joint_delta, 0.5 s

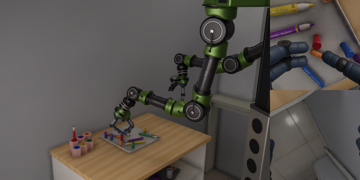R joints -30 48 44 15 -110 23, 639 131 150, 28 15 -95, 95 10 30, 126, tips 0 -75 146, 12 73 147, -12 73 147. L joints 40 4 94 -24 -65 -141, 414 553 47, 0 0 -100, 26 97 0, 18, tips 0 18 130, 12 -17 131, -12 -17 131. Torso joints 711. Base. Camera -1053 940 781, 91 -28 -31, -30 -96 1

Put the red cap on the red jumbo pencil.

Rt500500500i500500500m500500500 L499500461489532524499t500500500i500500500m500500500 B500500500
